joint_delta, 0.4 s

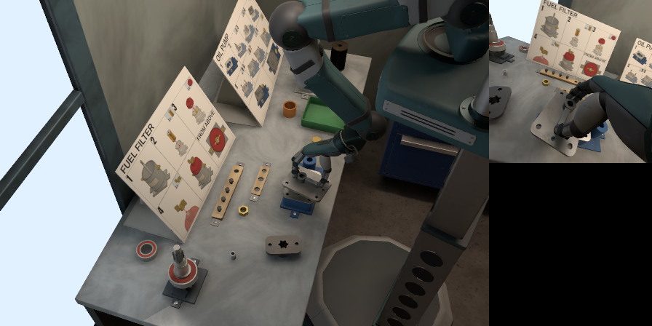R joints -28 97 126 -85 33, 276 153 114, -2 37 -93, 100 4 0, 58, tips 15 11 124, 25 84 126, 6 85 126. Torso joints 981. Camera -69 938 1207, 37 -52 -77, -83 -56 -2

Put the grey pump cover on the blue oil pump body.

R500512485502500485t502523496i498489499m501487497
